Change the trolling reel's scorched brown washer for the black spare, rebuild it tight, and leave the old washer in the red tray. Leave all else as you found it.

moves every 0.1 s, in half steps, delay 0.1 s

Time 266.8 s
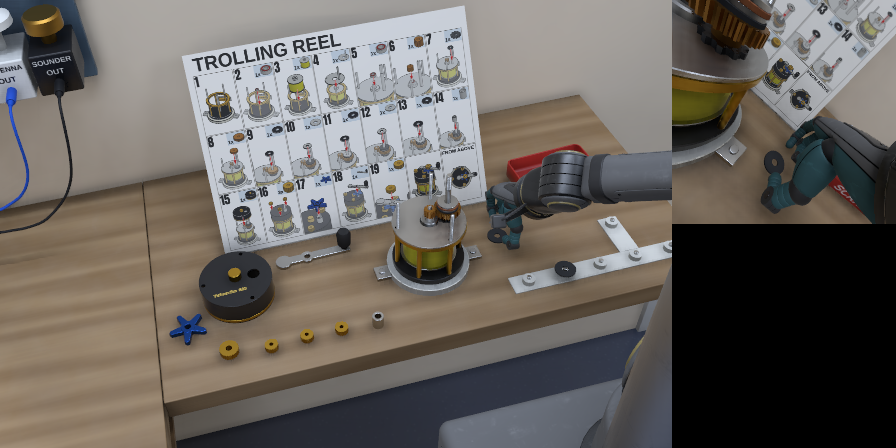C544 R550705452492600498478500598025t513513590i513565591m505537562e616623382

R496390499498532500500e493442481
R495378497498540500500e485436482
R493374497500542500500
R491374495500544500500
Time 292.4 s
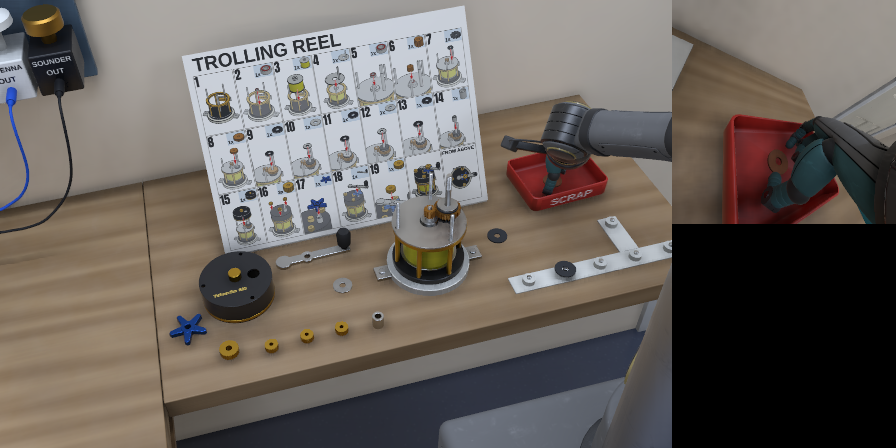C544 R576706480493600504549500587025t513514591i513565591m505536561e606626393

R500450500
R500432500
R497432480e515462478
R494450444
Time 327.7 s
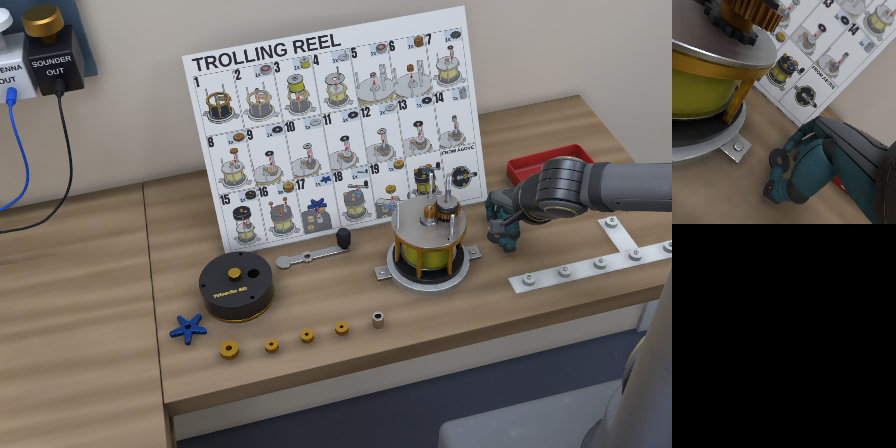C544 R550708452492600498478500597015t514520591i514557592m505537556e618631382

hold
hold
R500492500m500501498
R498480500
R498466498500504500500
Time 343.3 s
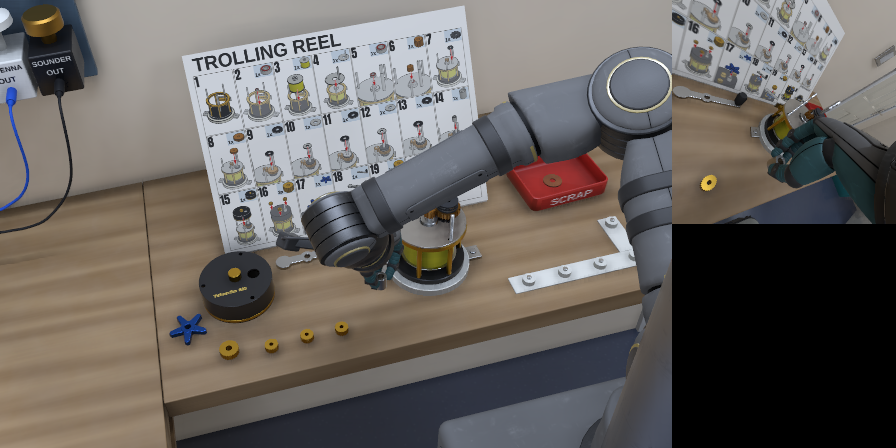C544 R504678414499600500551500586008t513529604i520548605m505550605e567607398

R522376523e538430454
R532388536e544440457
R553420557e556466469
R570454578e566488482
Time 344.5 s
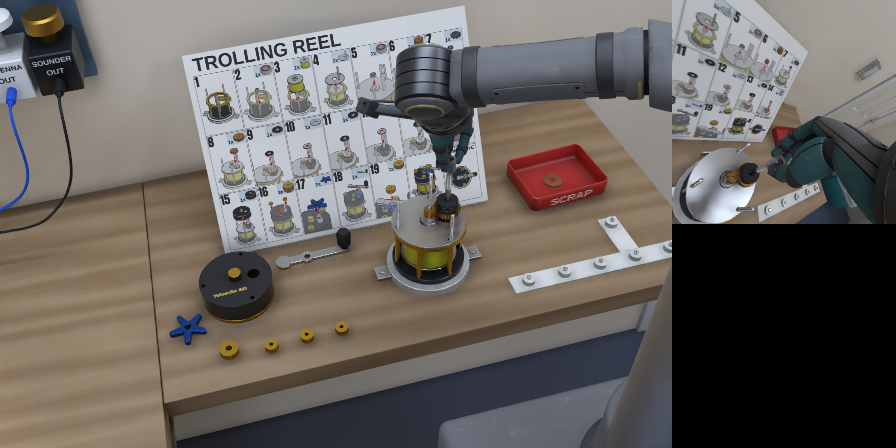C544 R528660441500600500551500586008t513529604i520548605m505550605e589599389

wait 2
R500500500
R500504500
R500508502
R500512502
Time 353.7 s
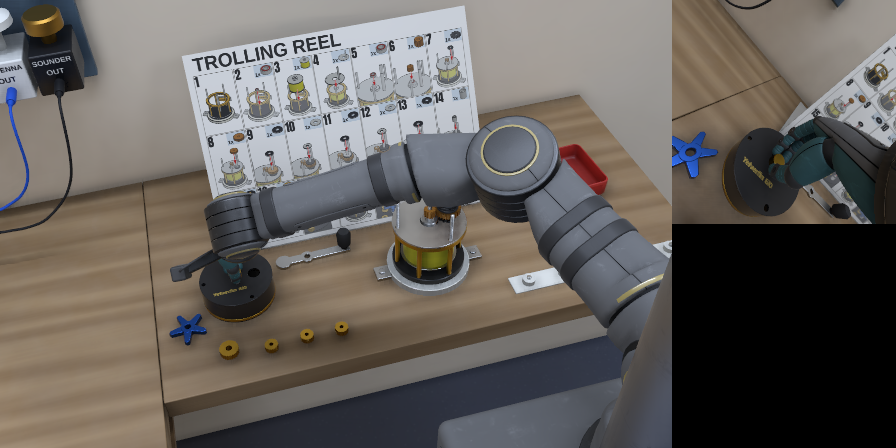C544 R453693428500600500473500596011t513529604i520551605m505552604e539625397

R531424505t501509498i499495499m501495499
R554412510500502500500t501510497i499494498m500494498
R574404511t501512496i499493498
R587402513500502500500t501514495i499492497m500493497e588438507
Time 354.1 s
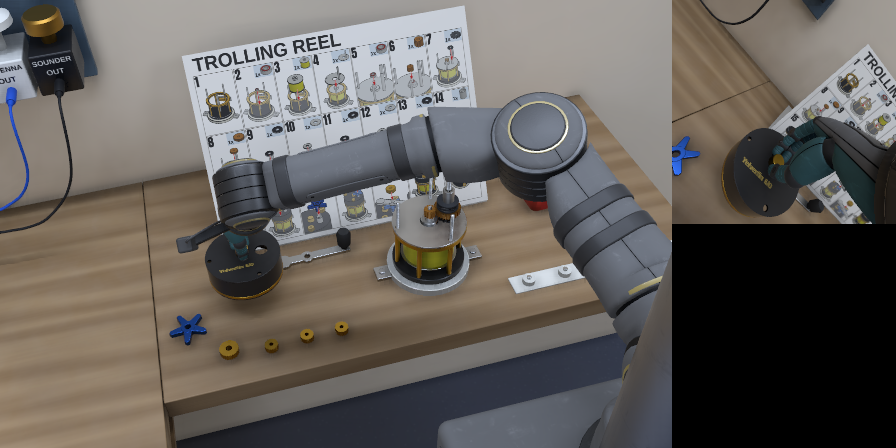C544 R461680429500600500474500596011t513528604i520551605m505552605e547617398

R591400515500502500500e591442500
R591400515t501514495e590446495
R591400515i498493498e587448487
R593402514500502498500e586452481
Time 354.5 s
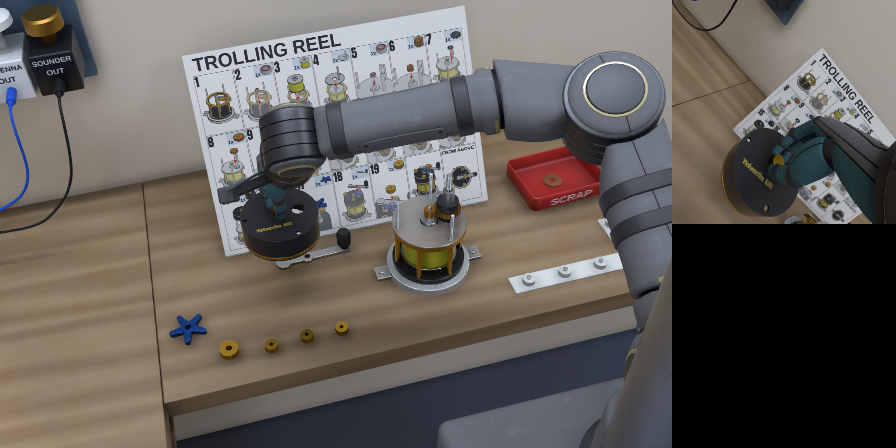C544 R475663432499600500475500597011t513528604i520551605m506552605e563608398

R595408516
R606426518
R616446519498502500500e603478470
R627468521498504500500e609492469
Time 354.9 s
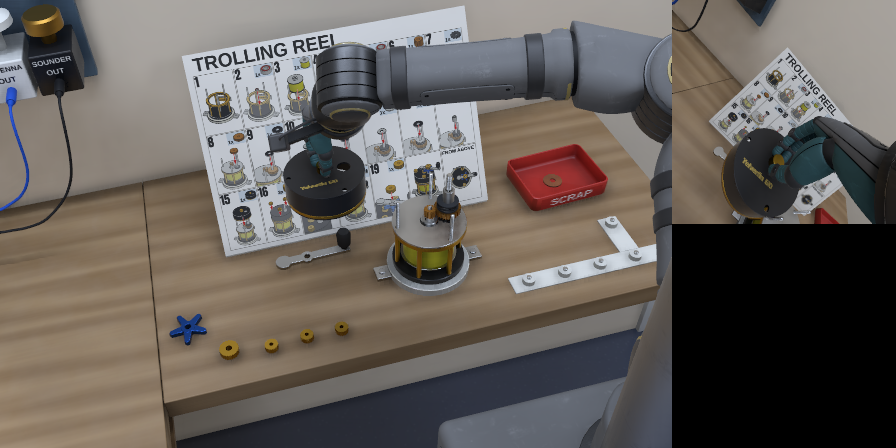C544 R492650434500600500475500597011t513528604i520551605m506552605e579601393

R631484523e610504467
R633494522e609512461
R627502521e601516459
R599522515500502498500e578520466
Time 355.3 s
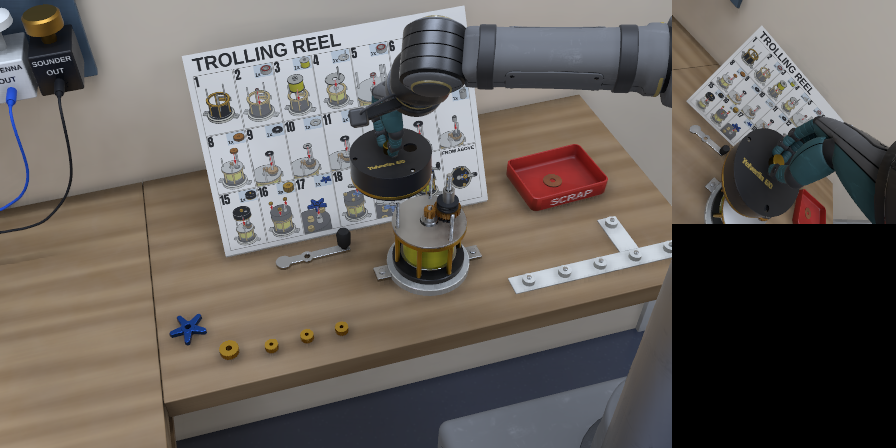C544 R514648438499600500477500597011t513528604i520551605m506552605e598603387

R564542511
R531554505
R513552504
R504534501
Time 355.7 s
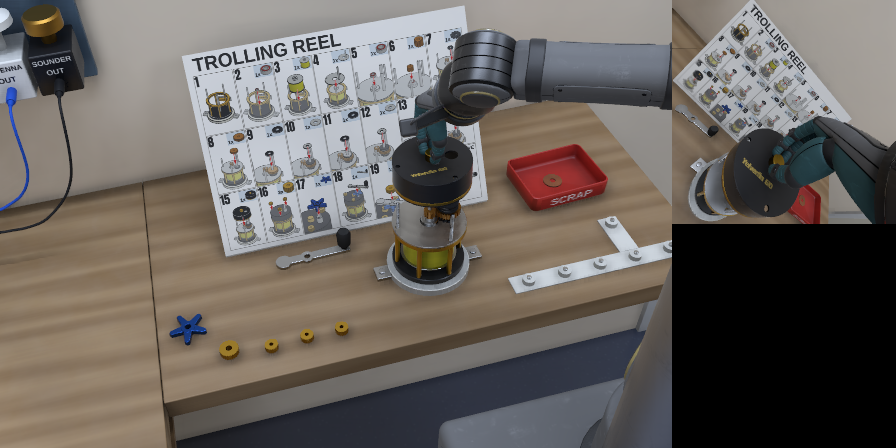C544 R522655439500600500477500597011t513528604i520551605m506552605e604605384

hold
hold
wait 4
R498500500
hold
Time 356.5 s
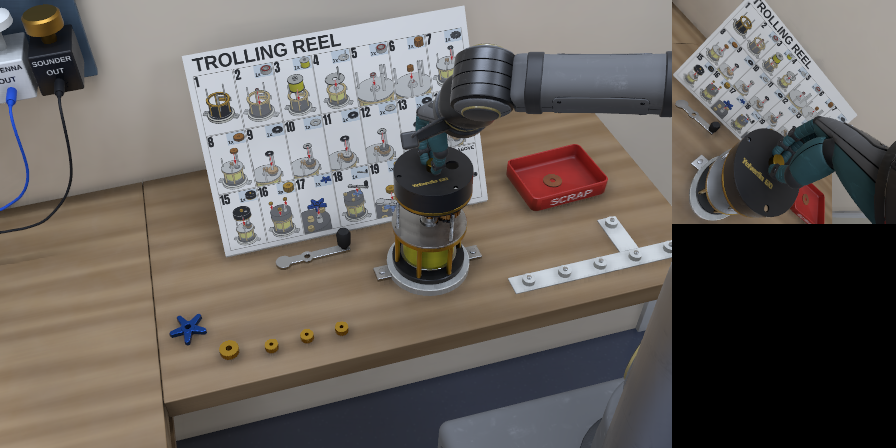C544 R523658439500600500477500597011t513528604i520551605m506552605e604606385

hold
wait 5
R500504500501498504500
R500510500503496506500
R500524500
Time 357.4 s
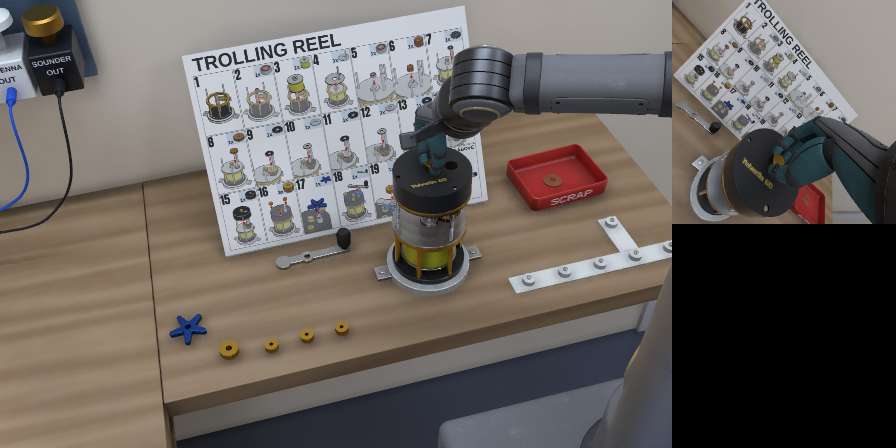C544 R522659439499600500477500597011t513528604i520551605m506552605e604606385

R500536500
R500542500
R500538500e503516510
R500524500e503514508
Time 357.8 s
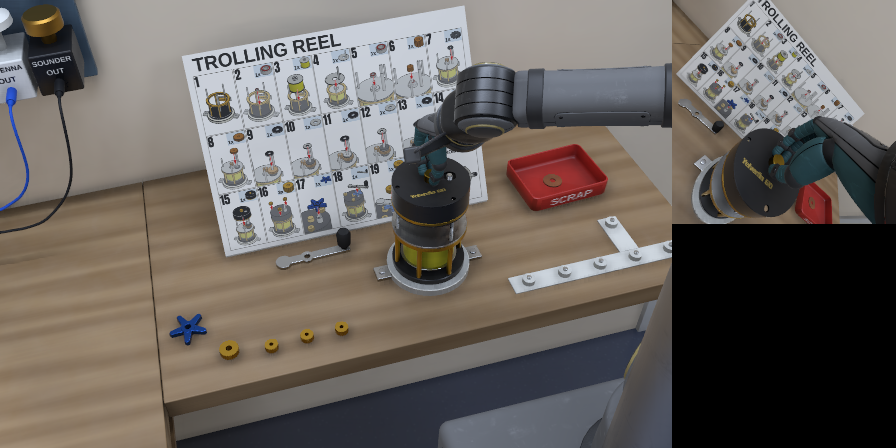C544 R522665439498600501476498597011t513528604i520551605m506552605e605608386

Re503508504
hold
hold
hold
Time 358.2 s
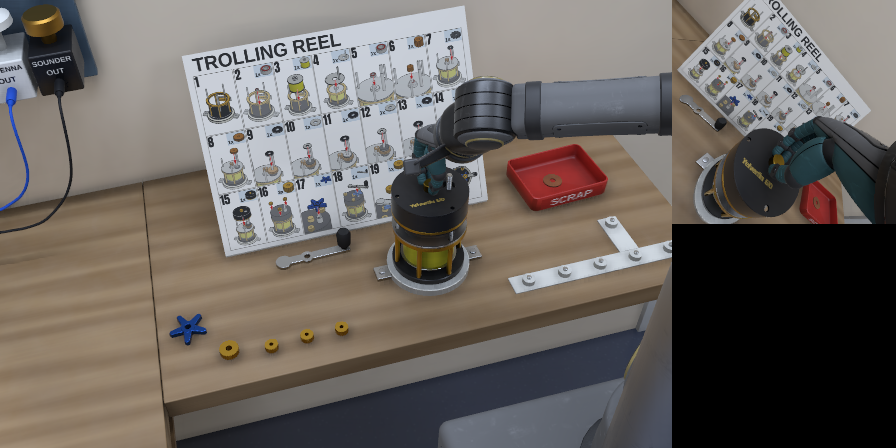C544 R522667439498600501476498597011t513528604i520551605m506552605e605609386

R502502500
R502506500
R502510502
R500512502
R500512502
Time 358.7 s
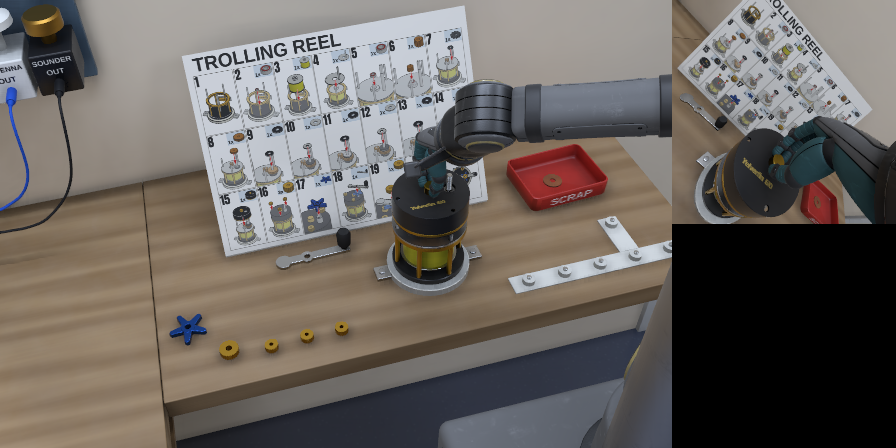C544 R522669439498600501476498597011t513528604i520551605m506552605e605609386

R500512500
R500512500
R500514500
R500512500
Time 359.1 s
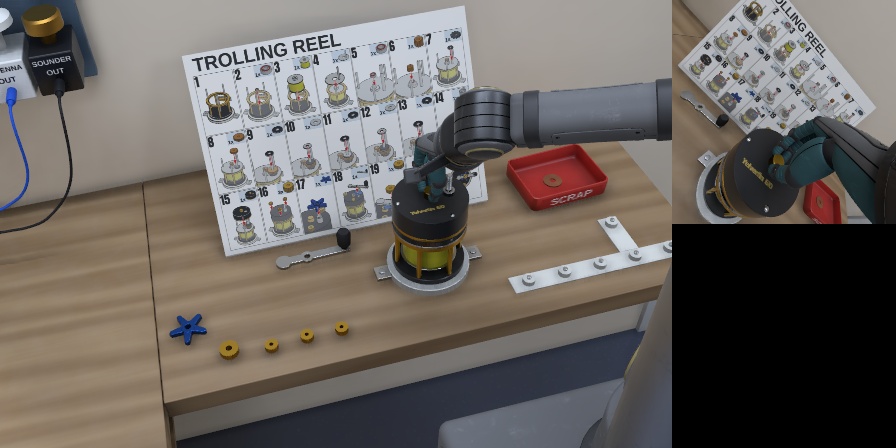C544 R522671439498600501476498597011t513528604i520551605m506552605e605610387

R500512500
R502508500
R502506502
hold
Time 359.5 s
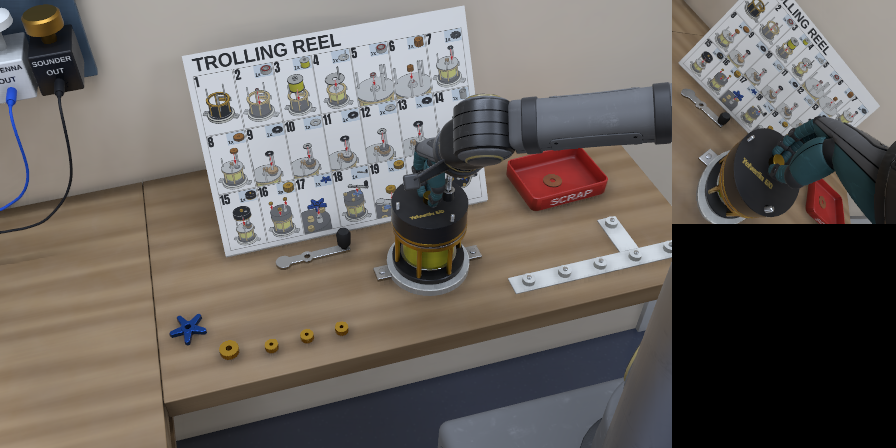C544 R522673439498600501476498597011t513528604i520551605m506552605e605610387

hold
Rt501511497i499495498m500495498
Rt500504499i500498499m500498499
Rt500499500i500501500m500501500
Rt500499500i500501500
Rt500498500i500502500m500502500
Rt500498500i500502500m500503500
R500500500t500495500i500506500m500506500
Rt500493500
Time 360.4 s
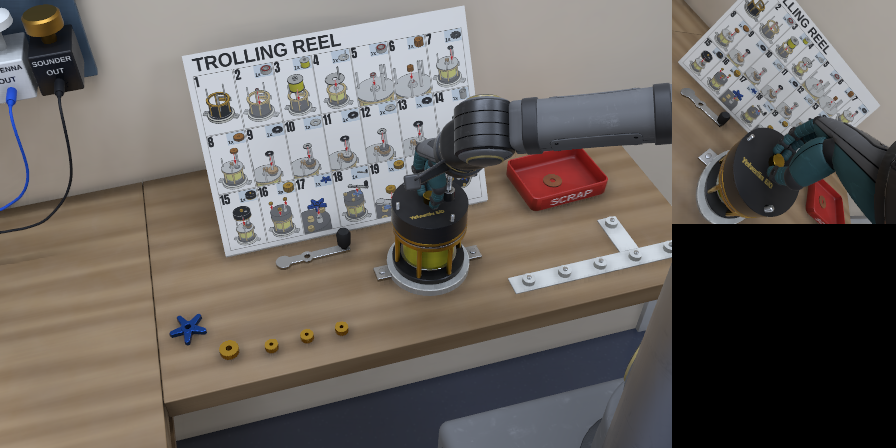C544 R522673439498600501476498597018t513525604i520555605m506556605e605611387

Rt500493500m500503500
Rt500493500
R500498500
R500482500
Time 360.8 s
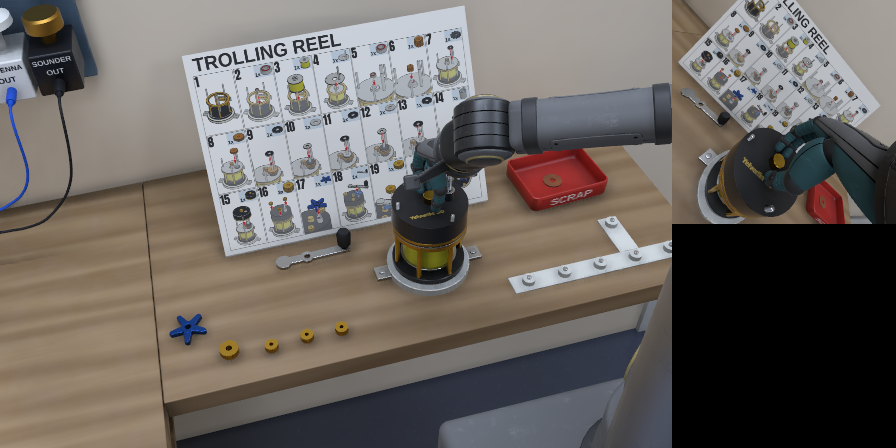C544 R522673439498600501476498597028t513518604i520559605m506559605e605611387

R500464500t500499501
R502440502t500502500
R498428498500498500500t500503500e504484487
R477434483500490500500t500503500
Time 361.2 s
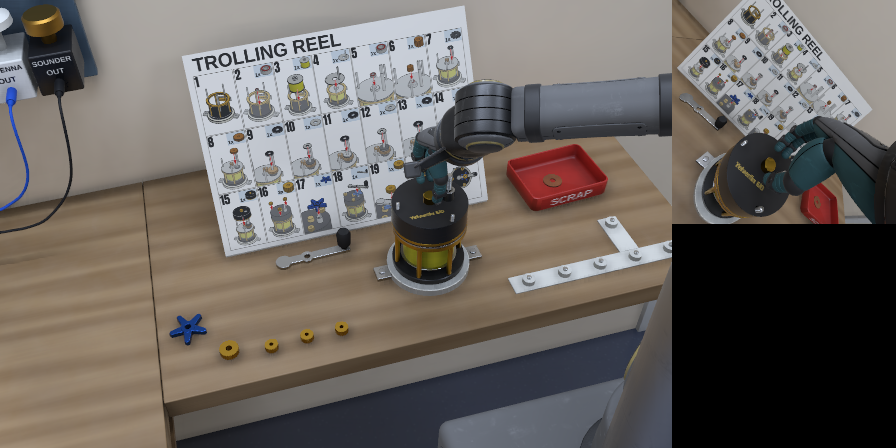C544 R522665439498600501476498597029t513518604i520559605m506559605e605608385

R450450463500480500500
R421472443500470500500
R402488430500462498500e456496529
R396510425498458498500e447504536
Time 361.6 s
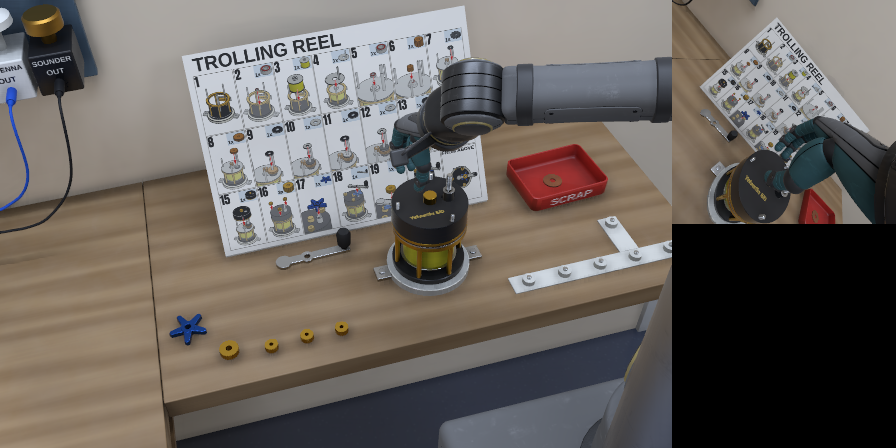C544 R511659431498600501462498592027t513519604i520559605m506559605e600606387

R398530424498456498500e443512539
R409558431498456500500e445520539
R418582440500456500500e449532540
R427600446500456500500
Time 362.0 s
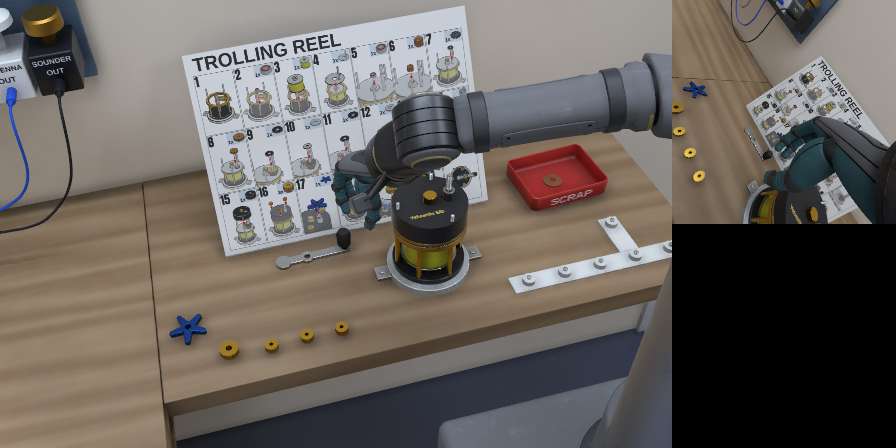C544 R495666419499600500440500580027t513520604i520559605m506559605e591609394

R434608451500456500500
R436610453500458500500
R441606454500460500500e442554533
R450588461500466500500e452552528
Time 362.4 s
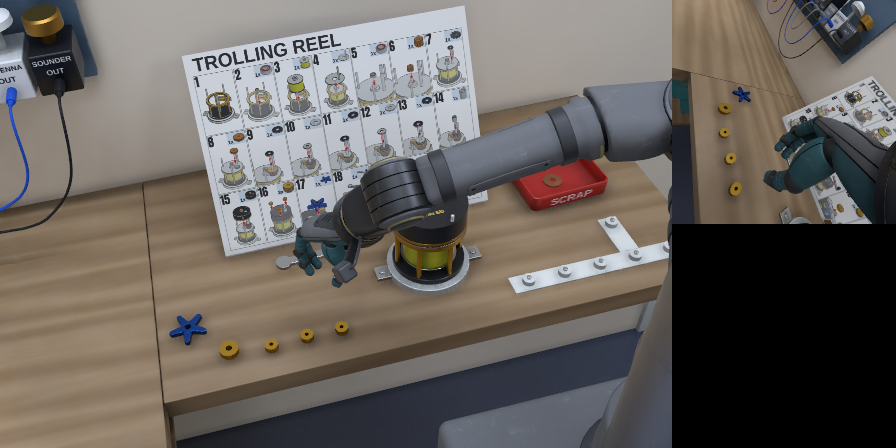C544 R484685411500600500422500562027t513520604i520559605m506559605e581616400

R463566471500474500500
R480536485
R491516493
hold
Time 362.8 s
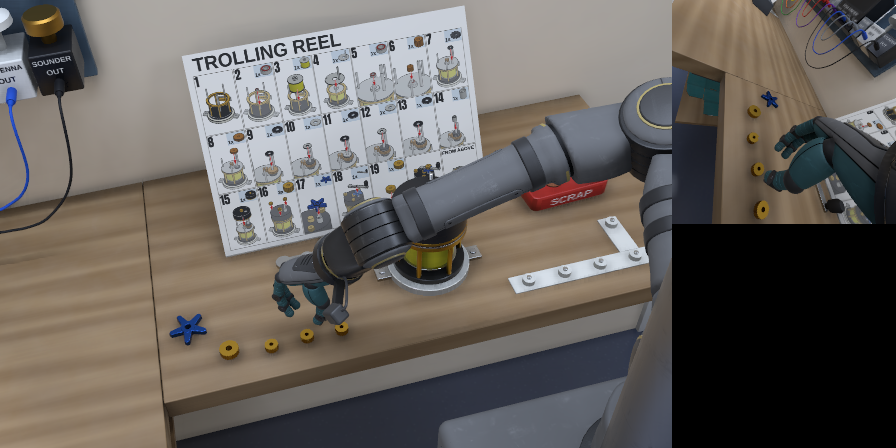C544 R479693407500600500415500553027t513520604i520559605m506559605e577621403

hold
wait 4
R502512500
R502526502
R502544502
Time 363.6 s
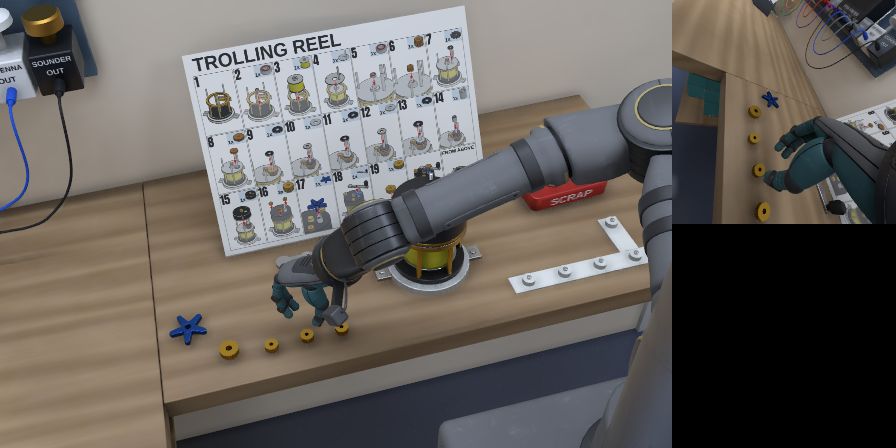C544 R479694407500600500415500553027t513520604i520559605m506559605e576622403

R502554502
R502550500
R502538500
R502520500
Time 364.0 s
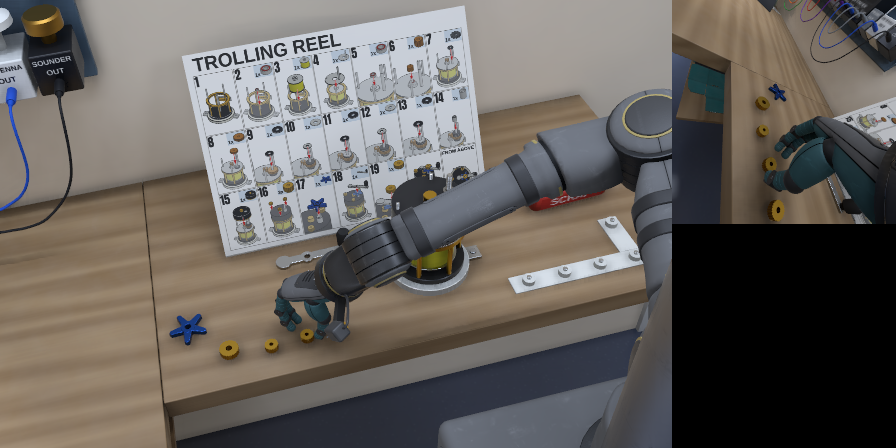C544 R479703407500600500415500553027t513520604i520559605m506559605e575627404

hold
hold
Rt500503500i500497500m500498500
Rt500508500i500492500m500492500
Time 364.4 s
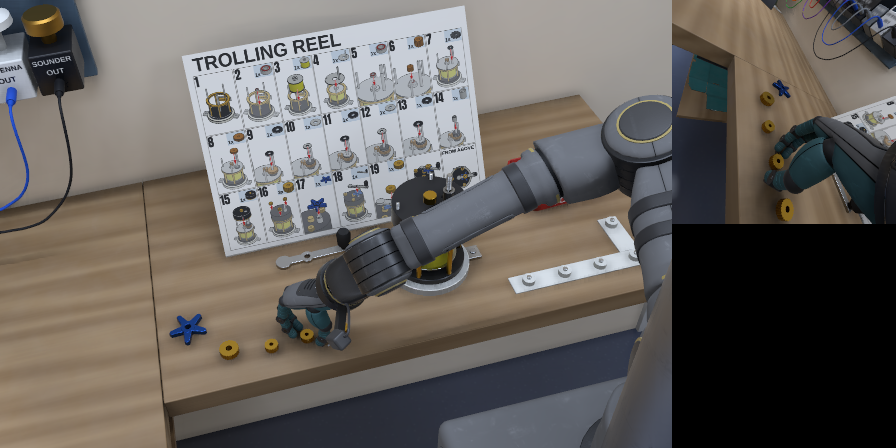C544 R479704407500600500415500553026t513520604i520558605m506559605e575627404

Rt500503500i500497500m500498500
Rt501506498i499497499m500497499
Rt500503500i500496500m500497500
Rm500496500
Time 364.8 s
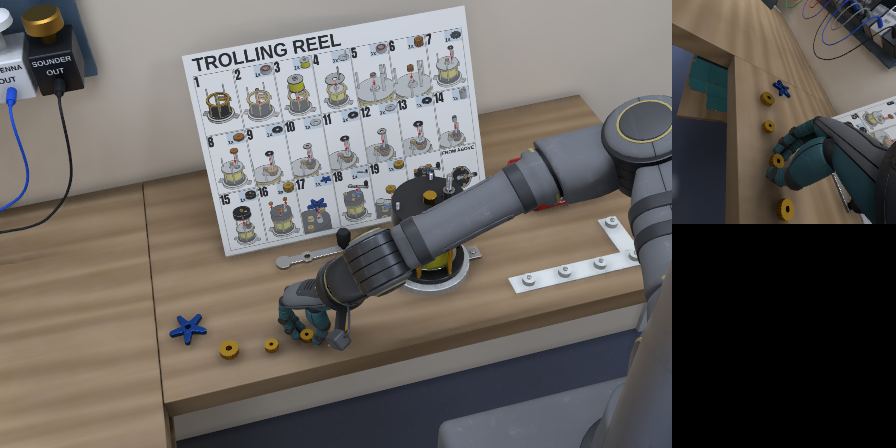C544 R479704407500600500415500553015t513526604i520553605m506554605e575627404

Rt500497501m500496501
Rt500501500i499499500m500499500
Rt501508498i499497499m500498499
Rt501515495i499495498m499496497
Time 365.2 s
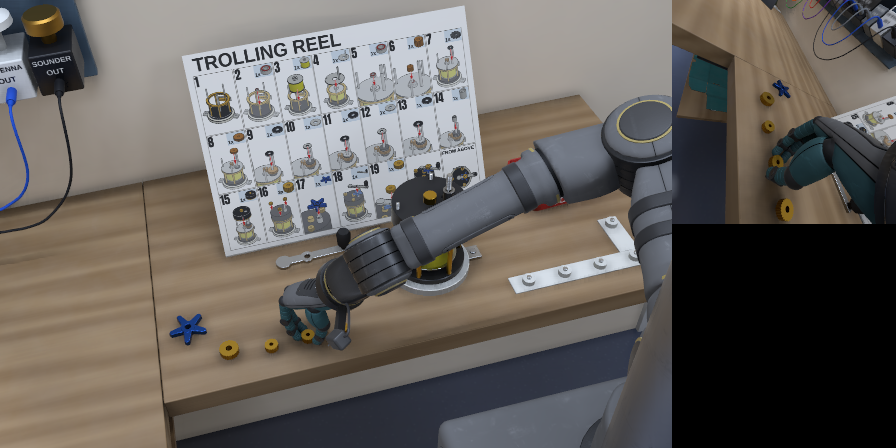C544 R479704407500600500415500553014t513525605i520551606m506552605e575627404

Rt501515495
Rt501515495i499492497m499493497
Rt501513496
hold
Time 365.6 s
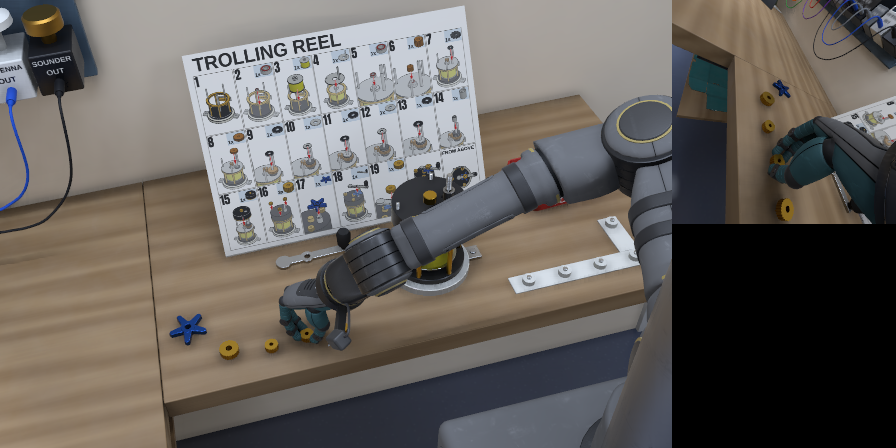C544 R479704407500600500415500553010t513528604i521550605m505552605e575627404

hold
R502482502
R505460505500496500500
R517430516500482500500e536456486
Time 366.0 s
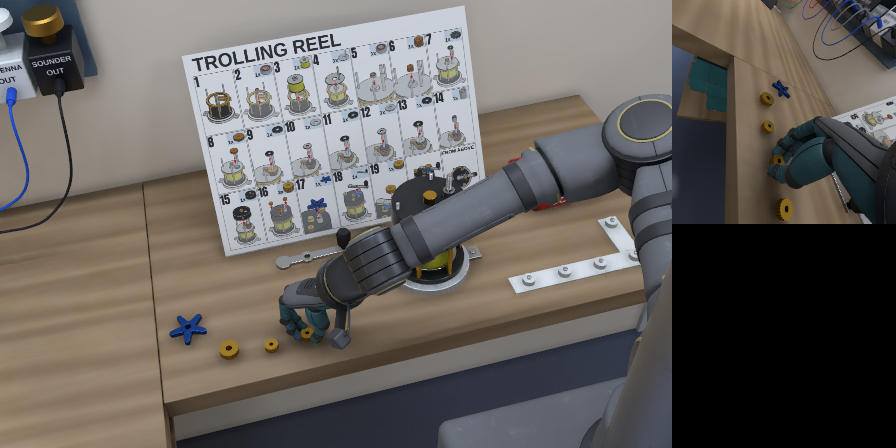C544 R479702407500600500415500553010t513528604i521550605m505551605e575626404

R531410530500464500500e557444477
R545394542500448500500e574450471
R550386551500440500500e577476474
R552380553500438500500e570514483
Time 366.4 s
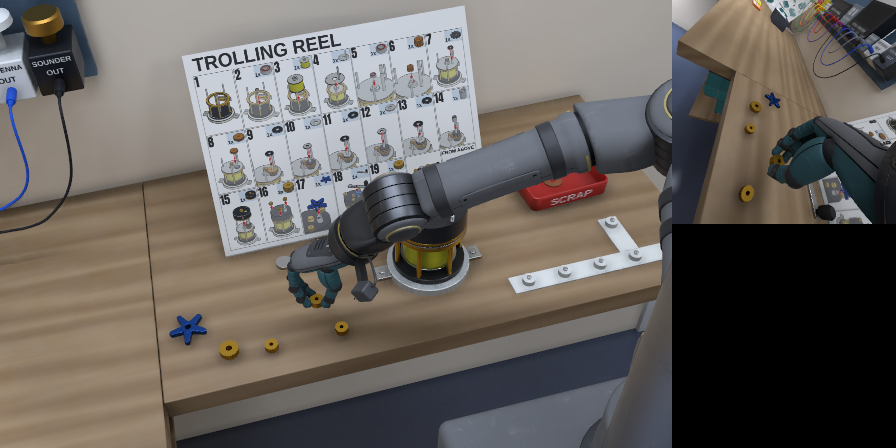C544 R485686413501600500405501530010t513528604i521550605m505551605e586618400

R553378555498436502500
R557380556498434502500
R561388558498432502500
R573412568498430500500
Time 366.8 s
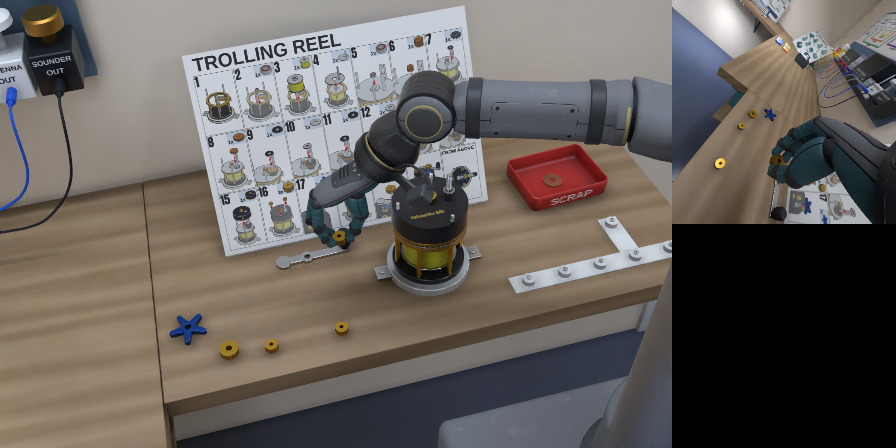C544 R494666423500600501400500494010t513528604i521550605m505551605e593624399

R585440580498430500500e478534515
R595468591498432498500e466530517
R599488596500434498500e454524519
R600498598500436498500e435510522
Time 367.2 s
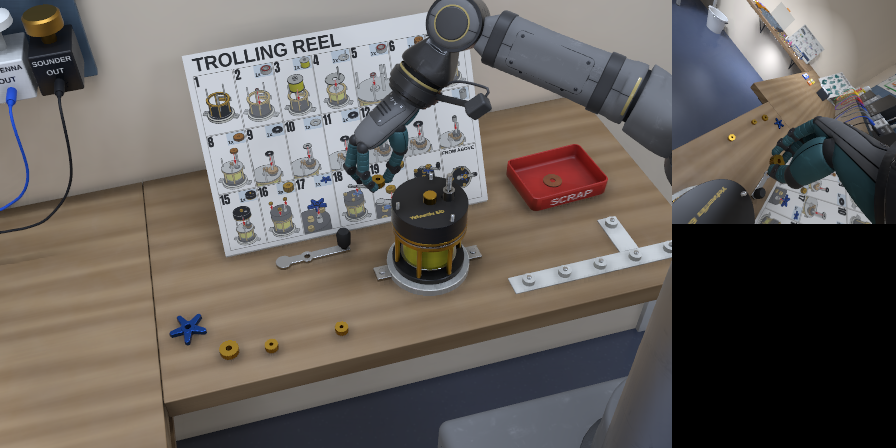C544 R509658437499600500410500456010t513528604i521550605m505551605e589629401

R597506595500436498500e420502518
R578526573500440498500
R552548547500448498500
R526560522500466498500
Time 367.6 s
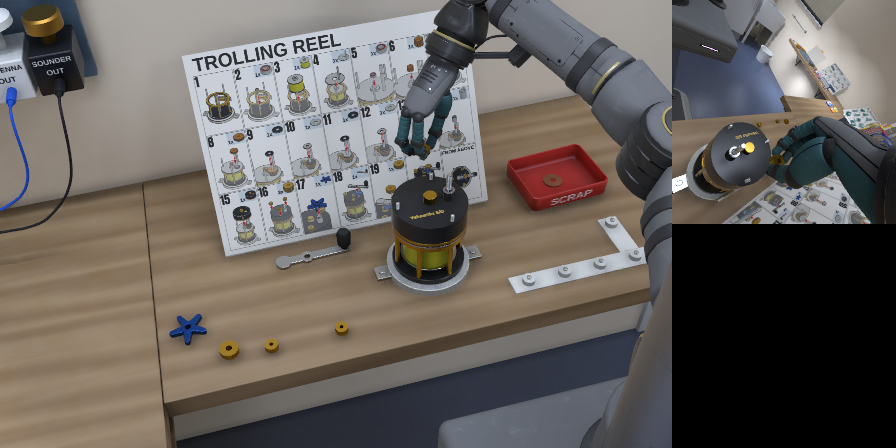C544 R522660449499600500428499430010t513528604i521550605m505551605e580629404

R511560508
R504546501
R502532500
R502520500
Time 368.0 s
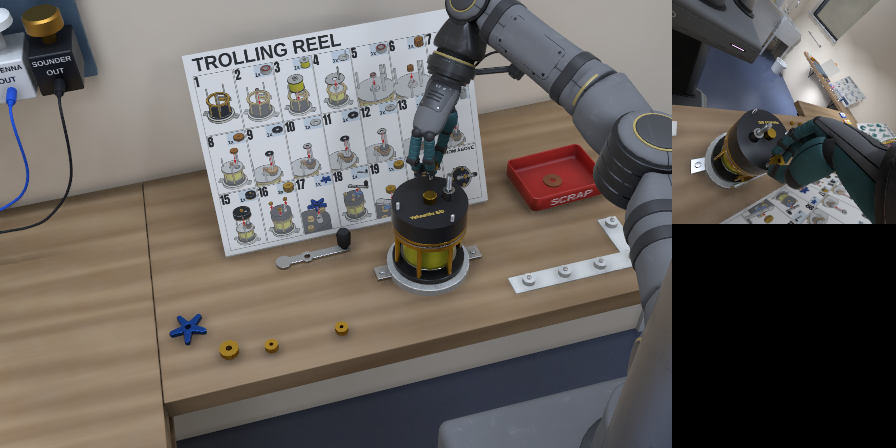C544 R524670451499600500436499423010t513528604i521550605m505551605e575633405

R502516500
hold
hold
hold
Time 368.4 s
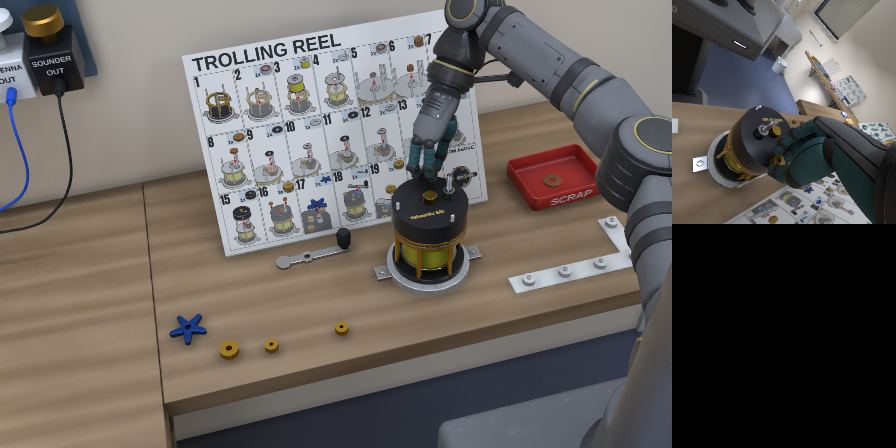C544 R524672451500600500436500423010t513528604i521550605m505551605e575634405

R500502502
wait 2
R500502502500546500500e561514491
R500502502500592500500
R502502502500628500500
R502500502500640500500i497491497m501494498e644498446
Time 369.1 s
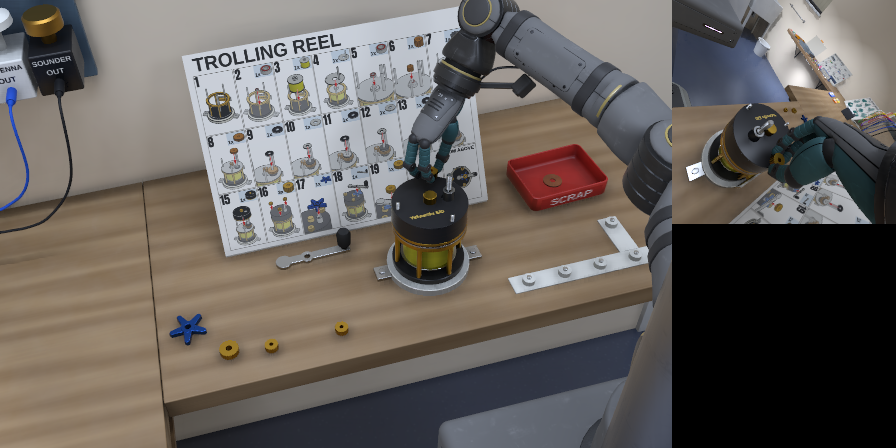C544 R524672451501600500411501454010t513529604i521551605m505551605e589635402

R502500502500642502500
R500500502501644504500
R500502502501642504500e566412442
R500502502501638504500
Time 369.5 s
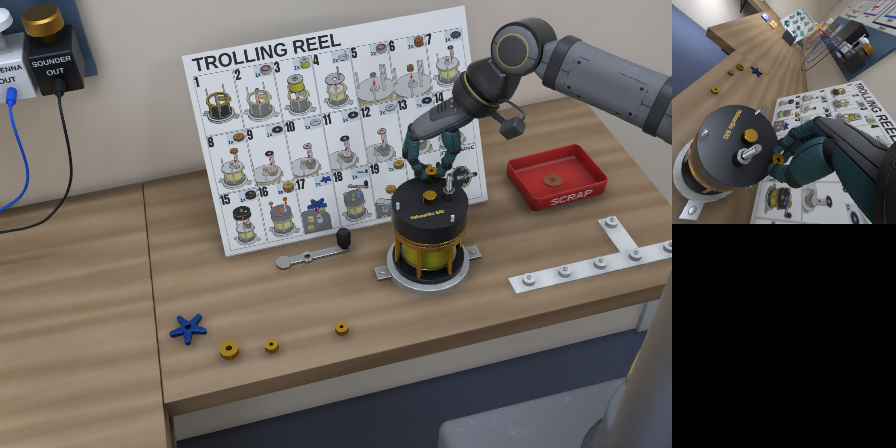C544 R524672451502600500406502534011t514528604i520551605m506551605e606627392

R500502502501634504500e490376461
R500502502500632502500
R502502502500634502500e432400492
R503502504502638502500
